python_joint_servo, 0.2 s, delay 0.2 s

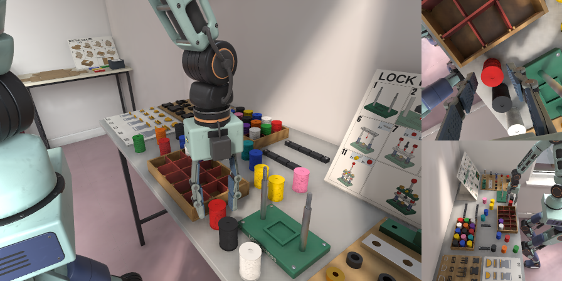R joints 42 22 33 135 -25 29 -67, 358 -69 838, 0 0 -100, 98 -19 0, 56. Torso joints 312. Base. Camera 168 -449 1184, 39 81 -43, 89 -46 -5
arm.servo_j([0.729, 0.387, 0.576, 2.350, -0.439, 0.506, -1.175])
arm.gripper.move(0.056)
torso.move(0.312)
base.move(0.000, 0.000, 0.000)

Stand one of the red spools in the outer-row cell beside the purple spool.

arm.gripper.move(0.031)
